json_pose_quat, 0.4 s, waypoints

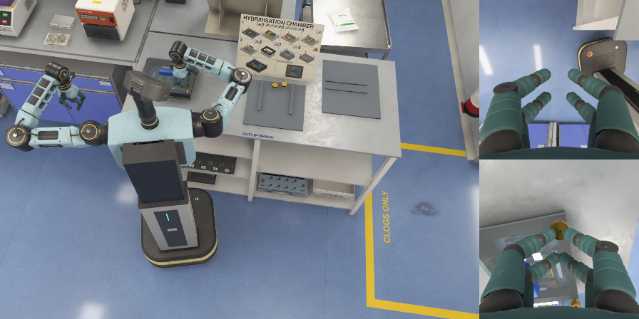R 449 -123 113, -1 -1 -100, -91 42 0, 8, tips 18 -11 131, 19 13 131, -19 6 128, -19 -6 128. L 337 372 160, 0 0 -100, -26 -97 0, 21, tips 19 19 131, 19 -19 131, -19 -19 131, -19 18 131. Base. Camera -847 -199 1660, 48 -8 -88, -12 -99 3
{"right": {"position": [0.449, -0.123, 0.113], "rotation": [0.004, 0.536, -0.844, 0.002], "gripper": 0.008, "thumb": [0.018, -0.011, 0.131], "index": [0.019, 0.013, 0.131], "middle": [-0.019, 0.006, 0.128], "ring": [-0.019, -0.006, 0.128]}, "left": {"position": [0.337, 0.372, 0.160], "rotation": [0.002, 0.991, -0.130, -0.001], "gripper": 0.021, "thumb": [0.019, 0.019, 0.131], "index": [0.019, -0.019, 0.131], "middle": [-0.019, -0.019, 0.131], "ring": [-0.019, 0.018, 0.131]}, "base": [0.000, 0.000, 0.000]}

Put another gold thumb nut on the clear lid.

{"right": {"position": [0.448, -0.122, 0.111], "rotation": [0.002, 0.536, -0.844, 0.000], "gripper": 0.000, "thumb": [0.018, -0.001, 0.126], "index": [0.019, -0.004, 0.124], "middle": [-0.019, -0.003, 0.123], "ring": [-0.019, 0.004, 0.124]}, "left": {"position": [0.337, 0.371, 0.160], "rotation": [0.001, 0.991, -0.130, -0.001], "index": [0.019, -0.019, 0.132], "ring": [-0.019, 0.019, 0.131]}}
